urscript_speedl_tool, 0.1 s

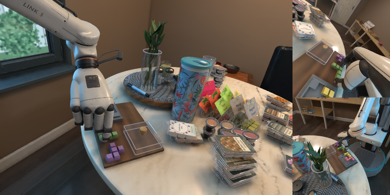R -102 364 414, 0 100 0, 42 0 -91, 29, tips 21 31 176, 22 101 178, 9 62 95, -14 57 85, -30 57 77. Camera 401, 5 49 87, 99 -11 0

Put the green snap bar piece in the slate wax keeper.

speedl(in_tool([0.001, -0.008, -0.088, 0.00, 0.00, -0.09]), a=5)
rq_move(228)
set_thumb([0.000, 0.000, 0.000])
set_index([0.000, 0.000, 0.000])
set_middle([0.000, 0.000, -0.013])
set_ring([-0.005, 0.003, -0.012])
set_little([-0.002, 0.004, -0.009])
